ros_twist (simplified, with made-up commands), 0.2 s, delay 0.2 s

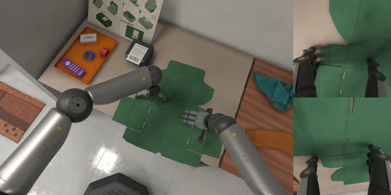R 680 -181 24, 26 16 -95, -22 97 11, 126, tips 0 -74 146, 23 74 147, 0 74 147, -23 74 147. L 690 82 21, 5 -3 -100, 17 -98 4, 126, tips 0 76 145, 23 -74 147, 0 -74 146, -23 -70 148. Base. Camera 346 -40 942, 33 14 -93, 44 -90 2

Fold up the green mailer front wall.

right_twist: {linear: {x: -0.091, y: 0.048, z: 0.001}, angular: {x: -0.06, y: 0.24, z: -0.11}}
right_gripper: {position: 0.126}
right_thumb: {thumb_x: 0.000, thumb_y: 0.000, thumb_z: 0.000}
right_index: {index_x: 0.000, index_y: 0.000, index_z: 0.000}
right_middle: {middle_x: 0.000, middle_y: 0.000, middle_z: 0.000}
right_ring: {ring_x: 0.000, ring_y: 0.000, ring_z: 0.000}
left_twist: {linear: {x: -0.065, y: 0.040, z: 0.002}, angular: {x: -0.02, y: 0.02, z: -0.11}}
left_gripper: {position: 0.126}
left_thumb: {thumb_x: 0.000, thumb_y: 0.000, thumb_z: 0.000}
left_index: {index_x: 0.000, index_y: 0.000, index_z: 0.000}
left_middle: {middle_x: 0.000, middle_y: 0.000, middle_z: 0.000}
left_ring: {ring_x: 0.000, ring_y: -0.010, ring_z: -0.005}
cmd_vel: {linear: {x: 0.000, y: 0.000}, angular: {z: 0.00}}
